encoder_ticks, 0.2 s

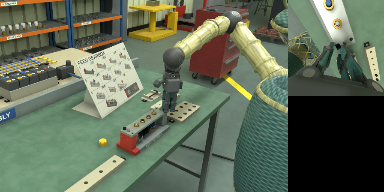R joints 123 28 76 122 -64 -77 39, 523 39 933, 0 0 -100, 76 -65 0, 20. Torso joints 453. Base. Camera -39 1022 1527, 52 -73 -44, -80 -60 4
3449,2363,2915,3441,1323,1168,2489,20,453,0,0,2048

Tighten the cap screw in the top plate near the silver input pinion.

3461,2358,2904,3441,1330,1179,2526,0,453,0,0,2048
